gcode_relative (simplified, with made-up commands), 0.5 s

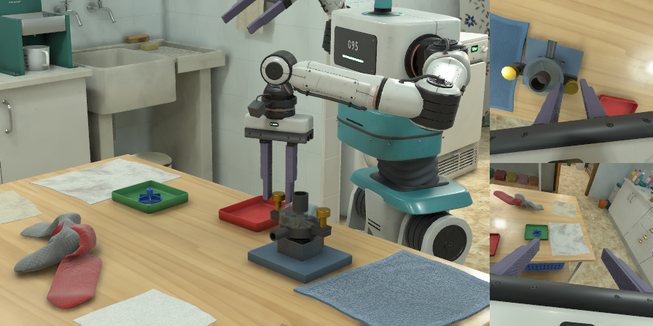R 300 -361 394, 84 7 -54, 14 -98 10, 128. L 481 300 132, 0 0 -100, 69 -73 0, 36. Base. Camera 1131 1721 668, -36 -89 -29, -93 38 -1

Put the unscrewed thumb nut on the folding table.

T2 G91 G1 X0.0 Y0.0 Z0.0 A0.0 B0.1 C-64.1 S36.5
